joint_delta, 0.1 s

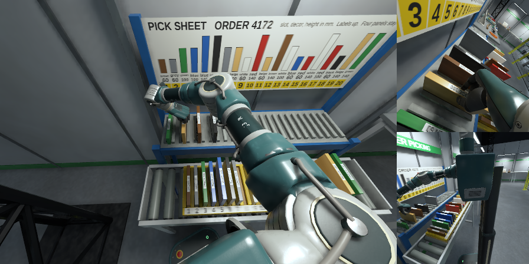R joints 83 15 -115 50 -101 95 -26, 640 -196 995, 10 -3 -99, -40 -91 -1, 2, tips 15 36 124, 16 62 125, 6 44 71, -10 40 63, -21 39 57. Torso joints 864. Base. Head -26 52. Camera 123 -36 1578, 55 -27 -79, -44 -90 0

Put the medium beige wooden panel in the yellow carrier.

R529522506560507524525498t506537480i508462479m500500498r500500497l500501498 B500500500 E501499
